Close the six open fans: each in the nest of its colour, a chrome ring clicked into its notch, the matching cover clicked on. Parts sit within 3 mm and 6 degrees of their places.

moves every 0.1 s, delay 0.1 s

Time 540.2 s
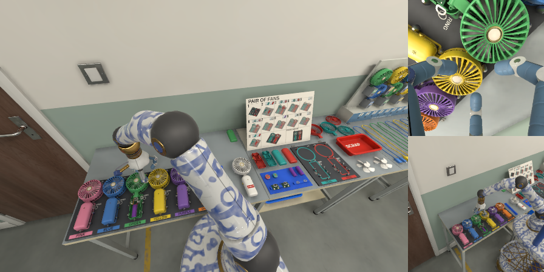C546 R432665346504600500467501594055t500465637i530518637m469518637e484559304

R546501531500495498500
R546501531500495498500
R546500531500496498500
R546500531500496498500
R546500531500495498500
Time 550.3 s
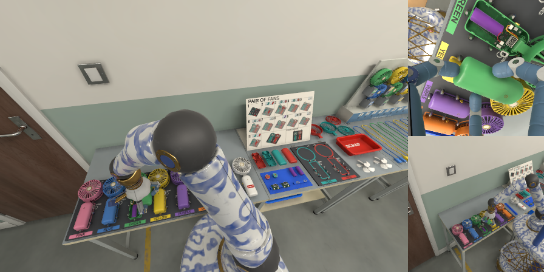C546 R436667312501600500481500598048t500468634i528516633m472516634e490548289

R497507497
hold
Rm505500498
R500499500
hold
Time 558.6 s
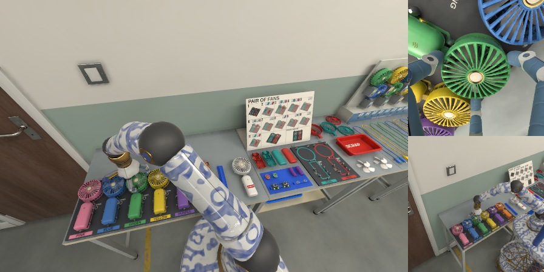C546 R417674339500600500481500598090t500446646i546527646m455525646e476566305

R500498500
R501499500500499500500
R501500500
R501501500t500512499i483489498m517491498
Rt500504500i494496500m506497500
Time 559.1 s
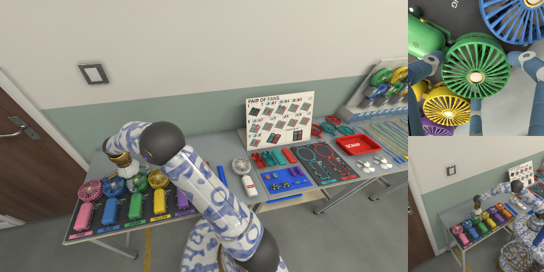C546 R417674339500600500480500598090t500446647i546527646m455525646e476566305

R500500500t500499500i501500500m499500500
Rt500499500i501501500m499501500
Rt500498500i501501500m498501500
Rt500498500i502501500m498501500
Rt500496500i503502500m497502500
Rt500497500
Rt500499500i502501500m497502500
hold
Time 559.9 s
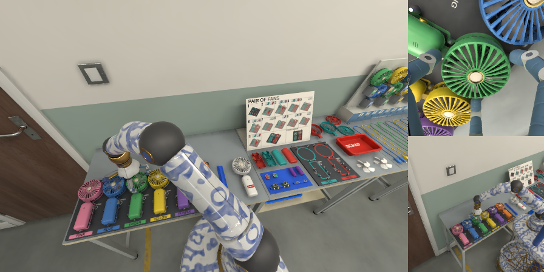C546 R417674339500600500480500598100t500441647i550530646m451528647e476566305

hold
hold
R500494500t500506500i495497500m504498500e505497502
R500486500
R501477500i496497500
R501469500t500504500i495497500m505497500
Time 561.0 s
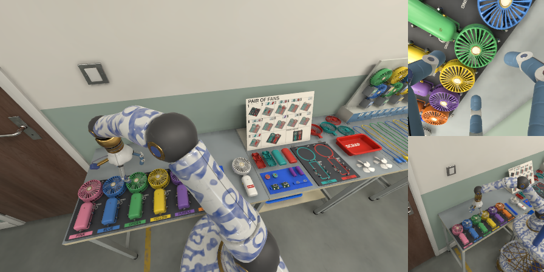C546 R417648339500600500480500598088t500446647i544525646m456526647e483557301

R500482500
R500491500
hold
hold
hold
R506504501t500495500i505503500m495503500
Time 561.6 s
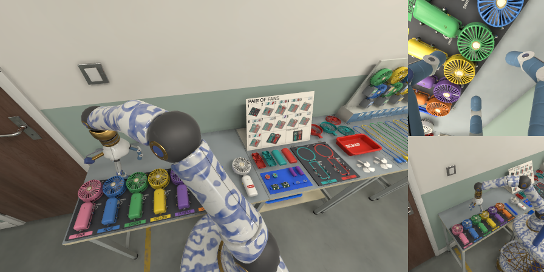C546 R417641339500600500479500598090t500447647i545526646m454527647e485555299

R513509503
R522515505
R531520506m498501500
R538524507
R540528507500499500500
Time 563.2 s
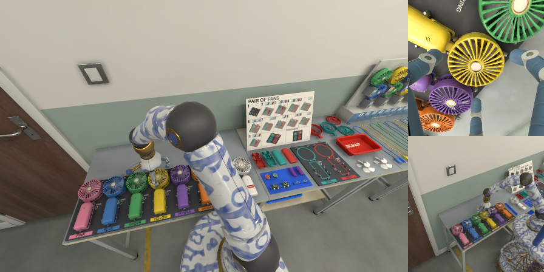C546 R441666344500600500478500598100t500442647i550529646m450529647e492553304

R500511502
R500514501
R500514500
R500512500
R500507500
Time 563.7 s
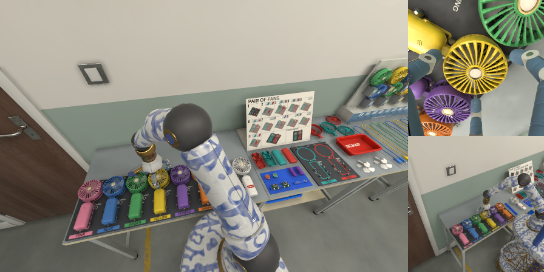C546 R441672344500600500478500598100t500442647i550529646m450529647e490556306

R500503500
hold
hold
Rt500506500i495497500m504498500
hold
Rm504498500
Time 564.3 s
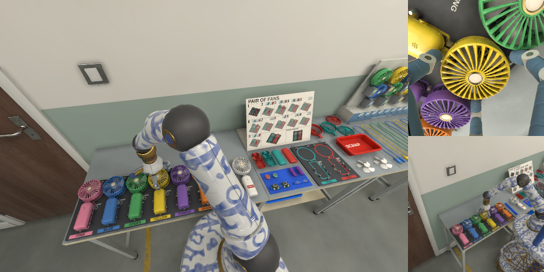C546 R441674344500600500478500598099t500443647i550529646m450529647e489557307

Rt500498500i495497500m504497500
Rt500501500
Rt500508500i487493499m512493499
Rt500517498i480489497m520489497
Rt500519498i478487496m523488496
R500499500
R500498500t500517499
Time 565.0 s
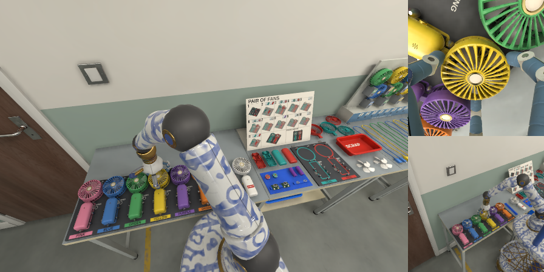C546 R441674344500600500478500598090t500446646i545526646m454527646e489557307

R501497501m521487497
R502498501500501500500
R502500500
R501501500
Rt500508499i489493499m511493499
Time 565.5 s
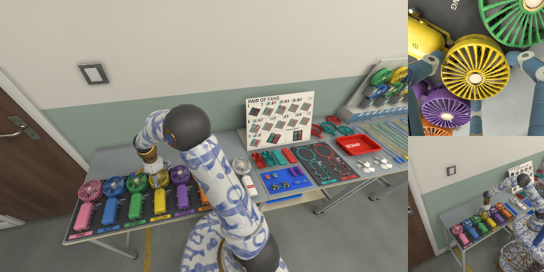C546 R442674345500600500479500598090t500446647i545526646m454527646e490556307

Rt500501500i500500501m501500500
Rt500499500i501500500m499501500
Rt500499500i501501500m499501500
Rt500498500i501501499m498501500
Rt500497500i502501500m498501500
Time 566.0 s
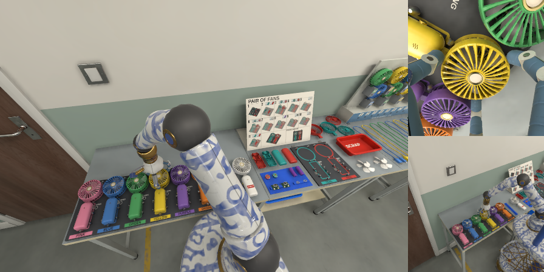C546 R442674345500600500479500598094t500444647i547527647m453528646e490557307

Rt500496500i503502500m497501500
Rt500498500i503502500
hold
Rt500501500
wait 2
R500494500t500502500i499500500m501500500
R500487500t500506500i493496500m507496500
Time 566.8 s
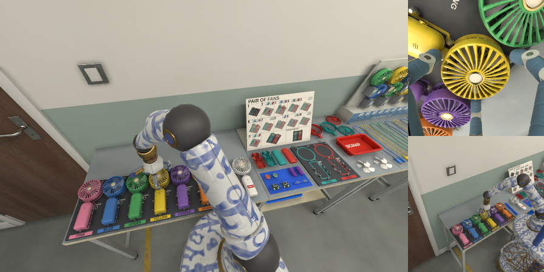C546 R442674345500600500479500598100t500442647i550529646m450529646e490557307

R501477500t500502500i498499500m502499500
R501469500t500502500i496498500m503498500
R500460499t500509500i489494500m511494500
R500455499t500502500i499499500m501499500
R500456500t500505500i492495500m508495500
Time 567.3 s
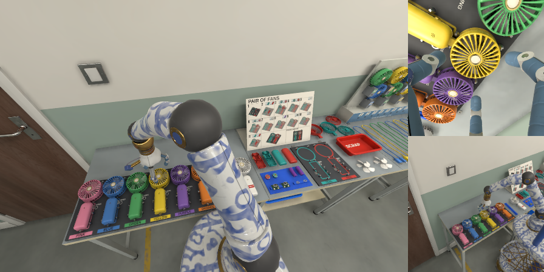C546 R442657345500600500478500598083t500449647i542525647m457525647e495551302

R500461500t500497500i505503500m495503500
R500471500
R501483500m495503500
R500492501
R500498500
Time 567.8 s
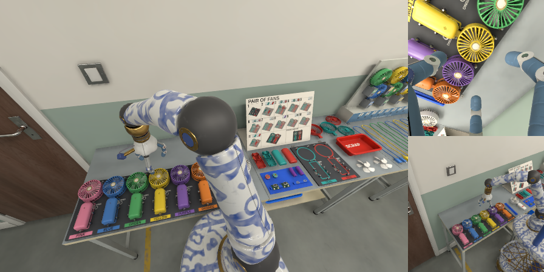C546 R442641345500600500479500598089t500448647i545526647m455526647e500546297

hold
hold
hold
hold
hold
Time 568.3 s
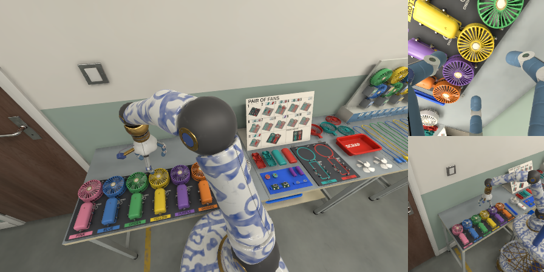C546 R442641345500600500479500598089t500448647i546527647m454526647e500546297

hold
hold
hold
hold
hold
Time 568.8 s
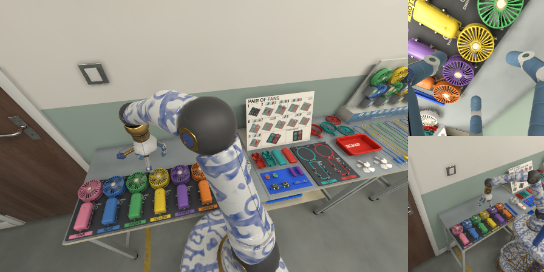C546 R442641345500600500479500598089t500448647i546527647m454526647e500546297

done
